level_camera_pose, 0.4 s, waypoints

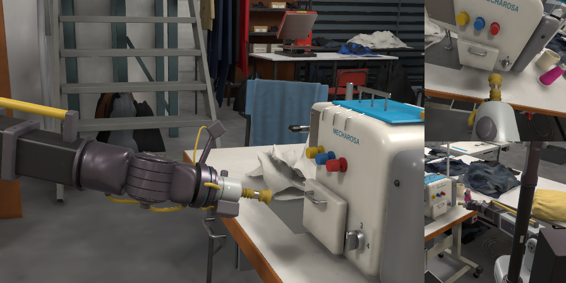R 92 276 723, 94 24 25, 33 -47 -82, 40. Camera 1184, 0 25 97, 100 -1 0
R523569431594524525533453418040

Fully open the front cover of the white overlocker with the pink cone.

R542578439597500525523466409040
